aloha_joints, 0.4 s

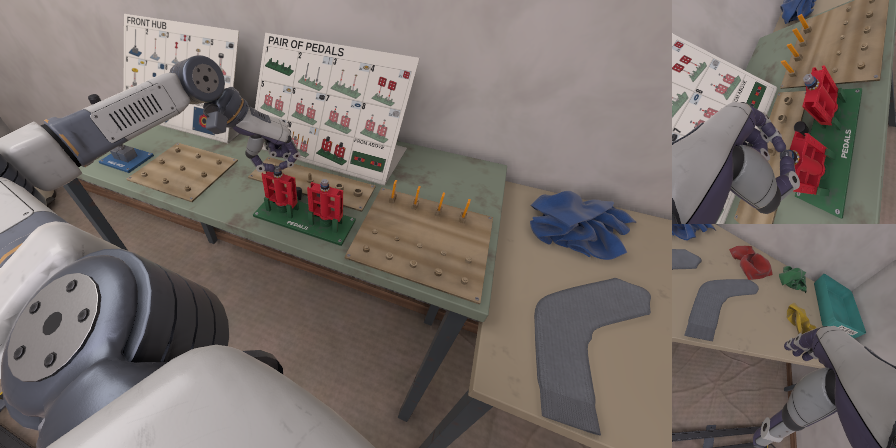R joints 62 101 -41 120 -89 72 -156, 425 -440 254, 0 0 -100, 100 0 0, 96, tips 15 -12 123, 21 106 124, 4 106 125, -13 107 122, -28 104 102. L joints 112 108 -108 99 106 -64 -37, 396 561 114, 1 0 -100, -91 42 -1, 1, tips 20 -36 106, 18 -60 108, 7 -45 63, -10 -43 56, -22 -42 51. Torso joints 677. Base. Head 47 46. Camera 104 59 534, 47 51 -72, 74 -68 0
[1.960, 1.881, -1.876, 1.727, 1.843, -1.112, -0.648, 0.01, 0.020, -0.036, 0.106, 0.018, -0.060, 0.108, 0.007, -0.045, 0.063, -0.010, -0.043, 0.056, -0.022, -0.042, 0.051, 1.080, 1.760, -0.717, 2.098, -1.558, 1.248, -2.720, 1.00, 0.015, -0.012, 0.123, 0.021, 0.106, 0.124, 0.004, 0.106, 0.125, -0.013, 0.107, 0.122, -0.028, 0.104, 0.102, 0.677, 0.000, 0.000, 0.000, 0.828, 0.800]

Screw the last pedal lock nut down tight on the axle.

[2.009, 1.843, -1.931, 1.663, 1.921, -1.181, -0.830, 0.00, 0.021, -0.064, 0.084, 0.026, -0.028, 0.079, 0.007, -0.044, 0.063, -0.011, -0.042, 0.056, -0.022, -0.042, 0.051, 1.079, 1.757, -0.717, 2.097, -1.560, 1.248, -2.720, 1.00, 0.015, -0.012, 0.123, 0.021, 0.106, 0.124, 0.004, 0.106, 0.125, -0.013, 0.107, 0.122, -0.028, 0.104, 0.102, 0.677, 0.000, 0.000, 0.000, 0.827, 0.800]
